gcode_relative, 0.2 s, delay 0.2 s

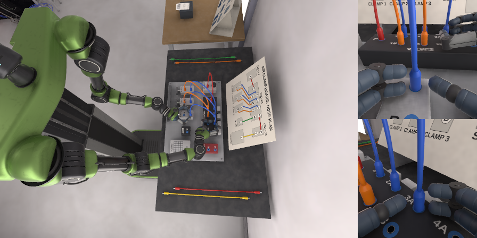R 619 113 894, 68 70 -23, 73 -67 13, 25, tips 0 -21 130, 12 20 130, -12 20 130. L 461 168 888, 96 9 -26, 6 -99 -11, 25, tips 0 22 129, 12 -20 130, -12 -20 130. Base. Camera 531 -259 2014, -12 33 -94, 99 5 -11

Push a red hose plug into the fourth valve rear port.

T1 G91 G1 X-0.4 Y-11.9 Z11.4 A-6.7 B-6.3 C4.6 S24.9
T2 G91 G1 X-8.5 Y-19.2 Z10.5 A-1.8 B3.9 C-3.4 S25.2
